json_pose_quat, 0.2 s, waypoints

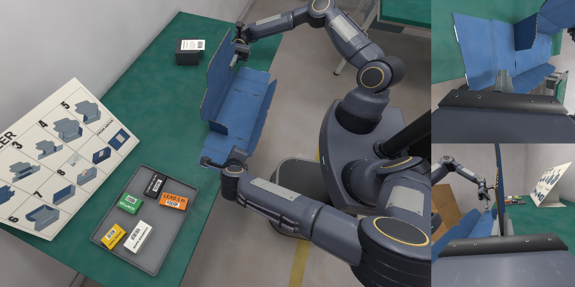R 596 -221 136, 14 99 0, 99 -14 0, 3. L 521 136 50, 9 -71 -70, -28 -70 66, 0. Base. Camera 504 473 711, 11 -49 -87, -98 -20 -1
{"right": {"position": [0.596, -0.221, 0.136], "rotation": [0.466, -0.533, -0.463, -0.534], "gripper": 0.003}, "left": {"position": [0.521, 0.136, 0.050], "rotation": [0.373, 0.916, -0.115, 0.097], "gripper": 0.000}, "base": [0.000, 0.000, 0.000]}

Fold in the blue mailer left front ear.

{"right": {"position": [0.596, -0.222, 0.135], "rotation": [0.465, -0.534, -0.465, -0.531], "gripper": 0.000}, "left": {"position": [0.475, 0.154, 0.041], "rotation": [0.389, 0.906, -0.133, 0.101]}}
